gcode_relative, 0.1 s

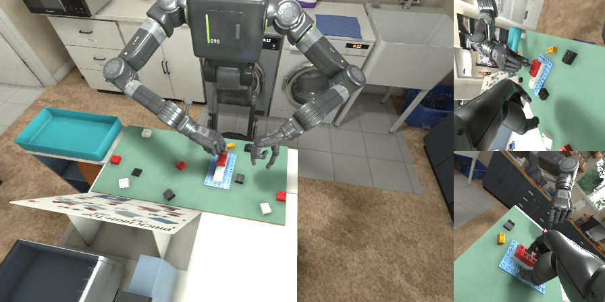R 445 28 78, 6 17 -98, 1 98 17, 21, tips 15 21 125, 15 72 125, 7 44 74, -10 40 66, -21 39 60. L 493 204 110, 55 -7 -83, 12 99 -1, 21, tips 15 -22 124, 15 -72 125, 7 -44 74, -10 -40 66, -22 -39 59. Base. Camera 930 170 781, -57 -11 -81, -18 98 -1

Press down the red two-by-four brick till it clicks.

T1 G91 G1 X1.6 Y-1.0 Z-2.2 A0.0 B0.0 C0.0 S21.4
